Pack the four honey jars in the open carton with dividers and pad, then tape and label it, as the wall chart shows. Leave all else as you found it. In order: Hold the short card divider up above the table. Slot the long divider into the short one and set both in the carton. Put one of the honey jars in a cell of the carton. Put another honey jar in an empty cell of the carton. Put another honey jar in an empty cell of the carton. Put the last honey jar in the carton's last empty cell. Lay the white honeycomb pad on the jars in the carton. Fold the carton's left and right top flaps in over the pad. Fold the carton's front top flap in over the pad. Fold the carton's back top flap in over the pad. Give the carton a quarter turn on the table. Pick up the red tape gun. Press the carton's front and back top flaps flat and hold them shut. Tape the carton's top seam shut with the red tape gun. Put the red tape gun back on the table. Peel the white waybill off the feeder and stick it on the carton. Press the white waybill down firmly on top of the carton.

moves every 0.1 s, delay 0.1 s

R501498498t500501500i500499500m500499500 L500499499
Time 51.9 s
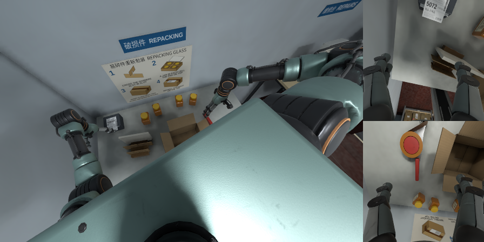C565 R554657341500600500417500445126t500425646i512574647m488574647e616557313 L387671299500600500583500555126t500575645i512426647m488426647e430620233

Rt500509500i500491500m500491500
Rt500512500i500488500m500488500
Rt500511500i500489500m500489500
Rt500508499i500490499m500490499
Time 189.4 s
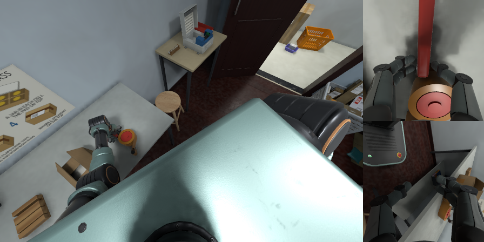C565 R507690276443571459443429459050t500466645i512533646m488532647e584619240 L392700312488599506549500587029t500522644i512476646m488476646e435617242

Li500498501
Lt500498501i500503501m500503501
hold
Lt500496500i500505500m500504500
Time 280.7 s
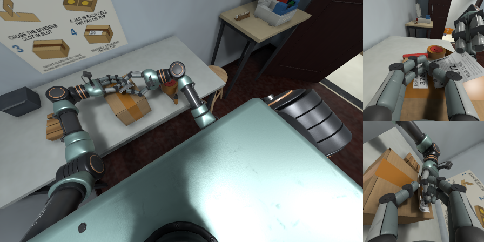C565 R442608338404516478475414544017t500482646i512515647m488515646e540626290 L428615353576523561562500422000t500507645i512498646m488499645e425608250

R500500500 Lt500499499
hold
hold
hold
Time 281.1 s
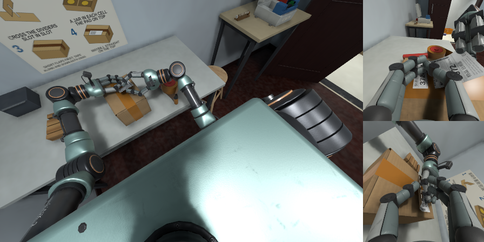C565 R442608338404516478475414544015t500483646i512515647m488515646e540626290 L428615353576523561562500422000t500507644i512498646m488499644e425608250

hold
R499500500
hold
R500500501 Lt500499500
hold
R500500500
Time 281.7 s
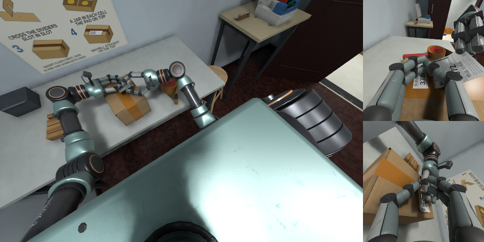C565 R442608339404516478475414544015t500483646i512515647m488515646e540626290 L428615353576523561562500422000t500507645i512498646m488499644e425608250

hold
R501500498
R503499496 Lt500500499
R504499495
R504500495
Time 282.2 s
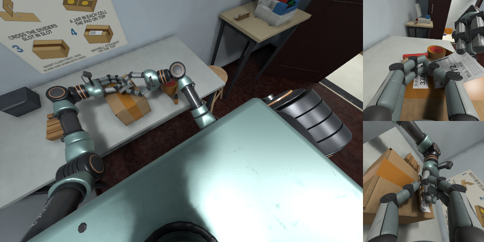C565 R443608338404516478475414544015t500483646i512515647m488515646e541627289 L428615353576523561562500422000t500507644i512498646m488499644e425608250

hold
Lt500499500
hold
hold
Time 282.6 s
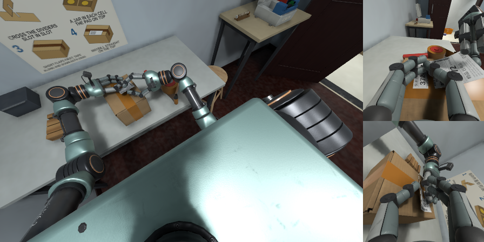C565 R444608337404516478475414544015t500483646i512515647m488515646e542627288 L428615353576523561562500422000t500508644i512498646m488500644e425607250

R502499497 Lm500496502
R504499495
R509500492
R513500491 L500505499
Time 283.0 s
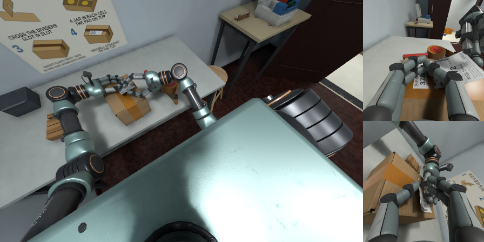C565 R445608336404516478475414544015t500483646i512515647m488515646e544627287 L428615353576523561562500422000t500507644i512498646m488499644e425608250

R514499491 L500500499
R512499493 L500493498
R507499496 L500485497m500497501
L502481493
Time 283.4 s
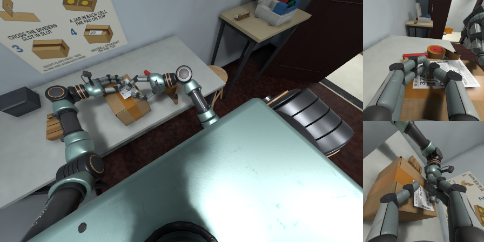C565 R450608332404516478475414544015t500483646i512515647m488515646e549628285 L428614353576524561562500422000t500507644i512498646m488497645e425608250

L506486485
L508493478
R501499499 L507497479
L505498486t500499500m500501500
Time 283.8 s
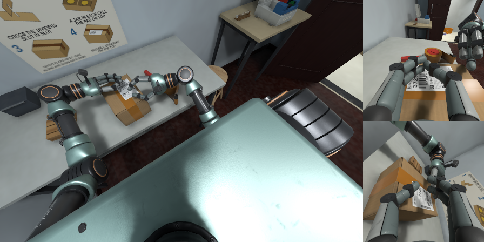C565 R451608332404516478475414544015t500483646i512515647m488515646e550628285 L430609347576524561563500422000t500507644i512498646m488496646e428613245

L503499493
hold
hold
Lm500501500
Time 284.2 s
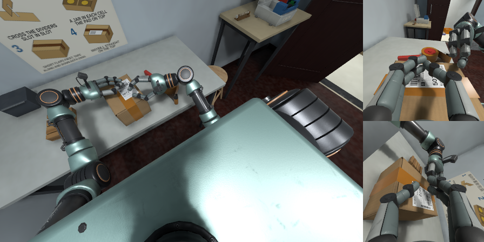C565 R451608332404516478475414544015t500483646i512515647m488515646e550628285 L431609344576524561562500422000t500507645i512498646m488497646e429614243

Lt500499500
hold
R501499498 Lt500498500
Lm500501500
Lm500502499
R500499499
Lt500499499m500502499
R503497501t500498500i500502500m500502501 L503502499
R507494504 L508507499
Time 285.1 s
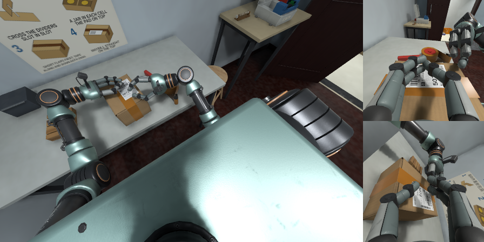C565 R451608332404516478475414544015t500483646i512515647m488515646e550628285 L431609344576524561562500422000t500506645i512498646m488497646e429614244

R514489508t500493500i500507500m500507500 L510511499
R523483513 L507512499
R528480516t500494500i500507500m500507500 L503512499
R531478518t500492500i500508500m500509500 L501510499
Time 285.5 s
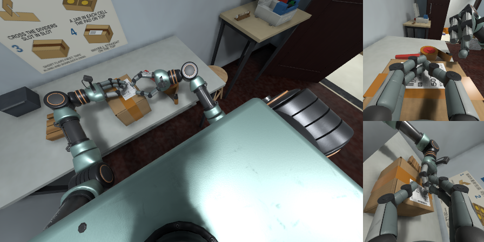C565 R458603336404516478475414544027t500477646i512521647m488521646e562625294 L434613344576524560562500422000t500507644i512498646m488497646e432615242

R529479517i500507500 L500507499
R526481515t500492500i500509500m500509500
R519486512i500506500
R512490509t500495500i500505500m500505500
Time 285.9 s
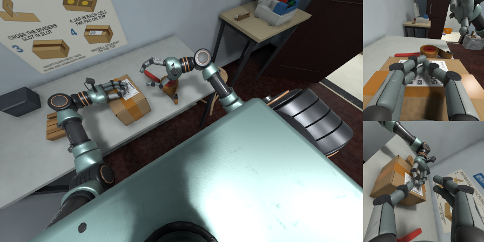C565 R468595343404516478475414544042t500470646i512529647m488529647e574618303 L434615344576523561562501422000t500507644i512498646m488497646e431616243

R507494505m500503500
Ri500502500
hold
hold
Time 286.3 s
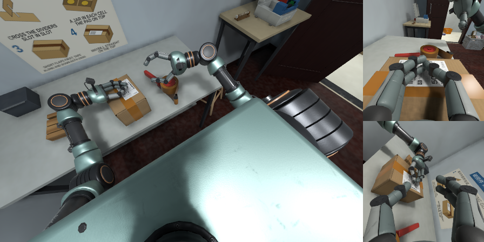C565 R472593346404516478475414544051t500465646i512533647m488534647e579614306 L434615345576523561562501422000t500507644i512498646m488497646e431615243

hold
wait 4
L500498499
L501492497
L506488491
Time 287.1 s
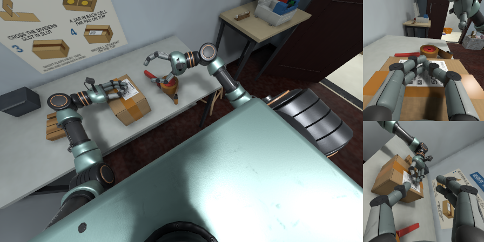C565 R472593346404516478475414544052t500465646i512534647m488534647e579614306 L434614344576524561562500422000t500507644i512498646m488497646e431615242

L511489484
R500499498 L514495481
L514500482
L509506488
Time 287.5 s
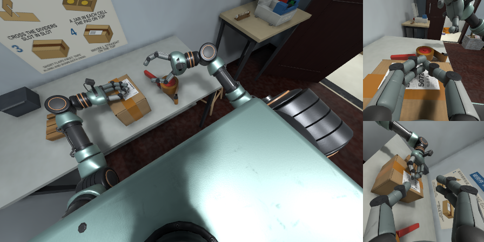C565 R472593345404516478475414544052t500465646i512534647m488534647e579614306 L439611338576524561563500422000t500507644i512498646m488497646e435618239

L503509495
R500499499 L500510498
L500508499
L500505499
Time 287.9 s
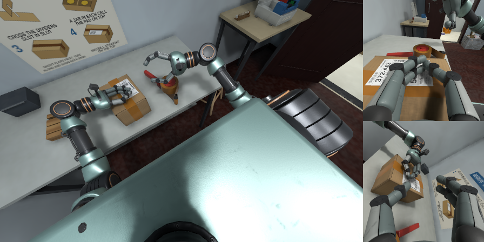C565 R472593346404516478475414544052t500465646i512534647m488534647e579614306 L441615337576524561562500422000t500507644i512498646m488497646e438621236

hold
hold
hold
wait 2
L500499499
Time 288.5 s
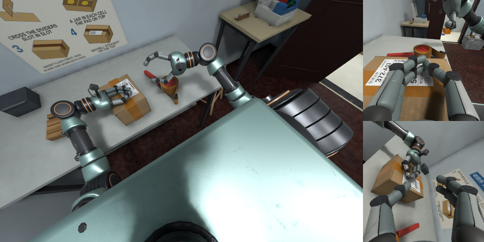C565 R472593346404516478475414544052t500465646i512534647m488534647e579614306 L440615337576523561562501422000t500507644i512498646m488498645e438621236

L499492498
L494482494t500501500i500499500m500499500
L487474489t500503501i500495501m500496501
L476475479t500513501i500487501m500487501
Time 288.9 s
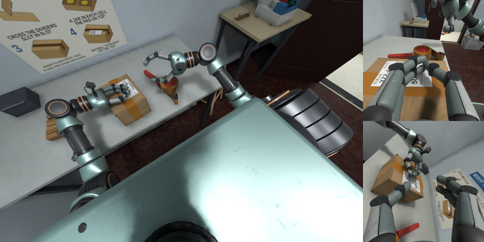C565 R472593346404516478475414544052t500465646i512534647m488534647e579614306 L438609335576524561563500422000t500508645i512496646m488496646e435620236

L465479471t500505501i500493501m500493501
L459482467t500510500i500488500m500488500
L459482467t500502500i500496500m500496500
L463483470t500510500i500488500m500489500
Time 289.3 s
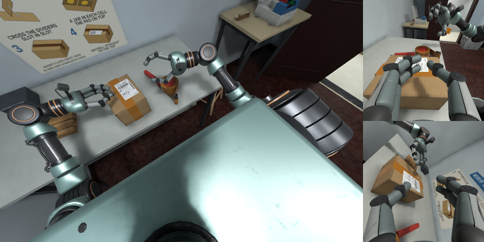C565 R472593346404516478475414544052t500465646i512534647m488534647e579614306 L423601322576525561563500422016t500518645i512485647m488485647e419619226

L468485474t500503500i500496500m500496500
L476489480t500510500i500489500m500489500
L484493486t500514500i500486500m500485500
L493496493
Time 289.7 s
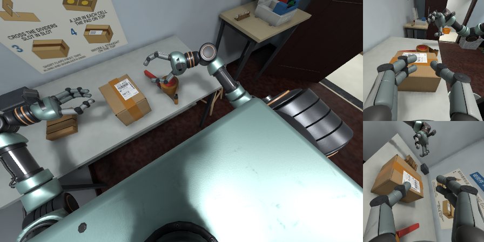C565 R472593346404516478475414544052t500465646i512534647m488534647e579614306 L412596314576524561563500422036t500527646i512474647m488474647e408615218

hold
hold
hold
hold
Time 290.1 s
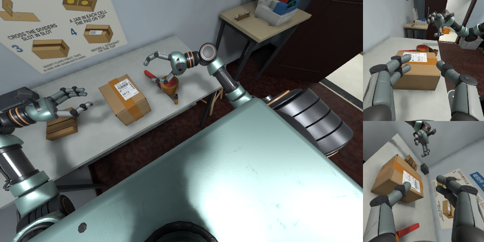C565 R472593346404516478475414544052t500465646i512534647m488534647e579614306 L411596313576524561562500422052t500536646i512466647m488466647e407615217

hold
hold
L500499499
hold
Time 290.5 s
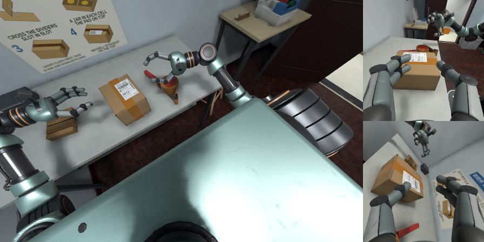C565 R472593346404516478475414544052t500465646i512534647m488534647e579614306 L411596313576524561562500422053t500536646i512466647m488466647e407615217

hold
hold
hold
hold
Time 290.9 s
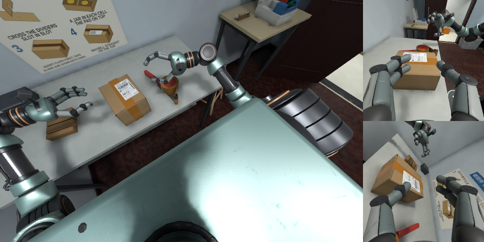C565 R472593346404516478475414544052t500465646i512534647m488534647e579614306 L411596313576524561562500422053t500536646i512466647m488466647e407615217

done
